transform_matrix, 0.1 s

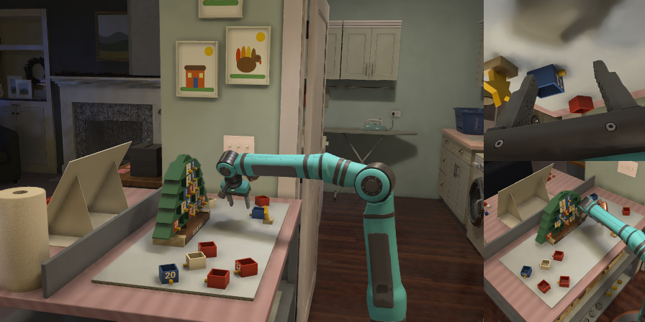R 677 -196 91, -2 -52 -86, 100 -6 1, 64. Base. Camera 71 1576 638, 31 -93 -19, -95 -32 2
matrix: 0.057 0.998 -0.021 0.677 0.854 -0.060 -0.517 -0.196 -0.517 0.011 -0.856 0.091; gripper: 0.064
base: 0.000 0.000 0.000

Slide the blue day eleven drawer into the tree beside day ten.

matrix: 0.430 0.875 -0.223 0.668 0.775 -0.484 -0.407 -0.227 -0.464 0.002 -0.886 0.089
